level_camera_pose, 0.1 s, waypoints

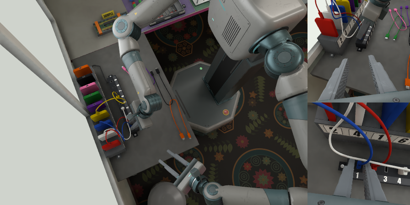R -113 1159 235, -40 90 -17, -40 0 91, 19. L 52 1040 72, -61 58 54, 66 0 75, 43. Base. Camera 1226, 0 96 29, 100 0 0
R472790309460590483460500591019 L513760268439558554566500575043 B500500500

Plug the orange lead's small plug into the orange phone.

R474787310461590483460500592019 L515761270444564553569500573043 B500501500
